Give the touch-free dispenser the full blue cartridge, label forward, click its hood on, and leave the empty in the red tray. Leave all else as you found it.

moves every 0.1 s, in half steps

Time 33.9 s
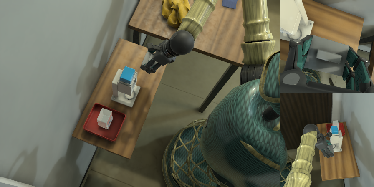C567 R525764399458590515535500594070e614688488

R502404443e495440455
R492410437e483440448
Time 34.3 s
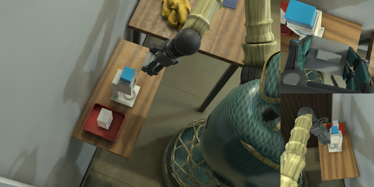C567 R524744386459590516535500594070e611675477

R456446431
R454464440
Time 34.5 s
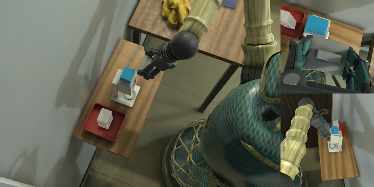C567 R519738378459590516535499594070e606669470

R460480457498500501500
R474492475
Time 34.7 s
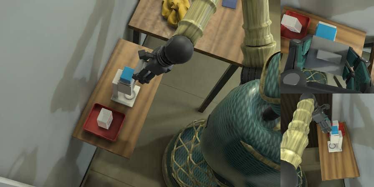C567 R515736373459590516535500594070e601666465

R488498490
R496498497
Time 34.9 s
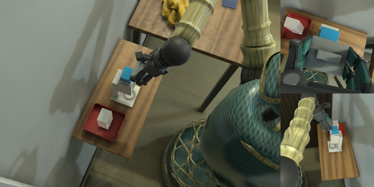C567 R513735372459590515535500594070e600665464

hold
hold
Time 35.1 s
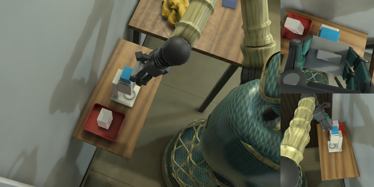C567 R513735372459590515535500594070e600665464

R489500505
R476500510499500503500e488512508
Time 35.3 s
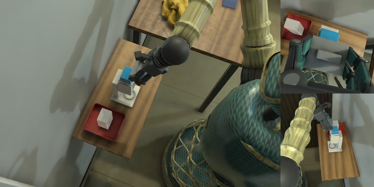C567 R512735373459590515535500594070e600666464

R459504516498500505500
R452508520497500508500
